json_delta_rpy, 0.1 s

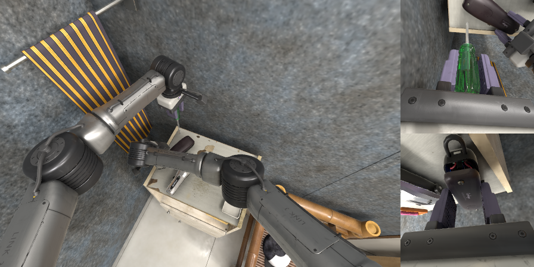R 556 59 51, 29 -41 -86, 83 56 0, 39. L 647 3 213, -1 0 -100, -78 63 0, 28. Base. Head -10 60. Camera 226 -12 766, 49 -9 -87, -17 -98 0

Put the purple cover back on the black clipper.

{"right": {"position": {"x": -0.2, "y": -0.5, "z": -1.0}, "grip": 0.32}, "left": {"position": {"x": -1.8, "y": -2.2, "z": 1.7}, "rotation": {"roll": 0.0, "pitch": 0.0, "yaw": 3.7}, "grip": 0.00}}
